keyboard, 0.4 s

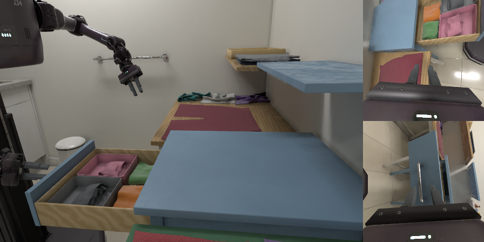R -526 429 706, 88 34 32, 38 -93 -5, 36. L -221 211 1056, 39 79 -48, -86 50 12, 24. Base. Camera 510, -1 33 94, 100 4 0

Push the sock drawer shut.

R> d6 f12 w7
